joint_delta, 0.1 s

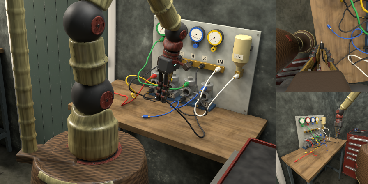R joints 30 -7 33 111 12 43 -101, 413 -177 161, 7 12 -99, 88 -47 0, 13. Torso joints 241. Base. Camera -915 -298 746, 91 15 -39, 18 -98 3

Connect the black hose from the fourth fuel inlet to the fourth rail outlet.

R475486465492492527742487 B500500500
